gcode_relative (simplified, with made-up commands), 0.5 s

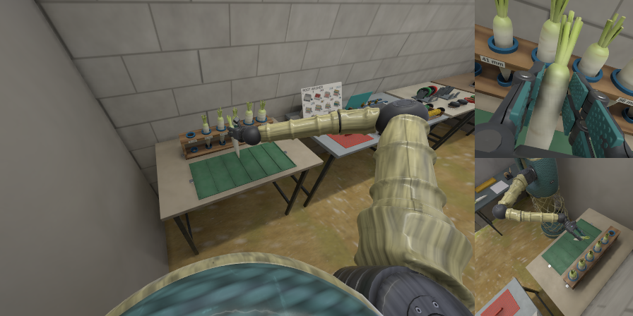R 875 -218 992, 89 15 -42, 16 -99 -2, 32. Camera 129 -24 1509, 69 -20 -69, -28 -96 0

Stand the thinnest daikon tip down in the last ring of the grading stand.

G91 G1 X45.6 Y99.1 Z85.4 A2.9 B-18.0 C2.5 S20.8
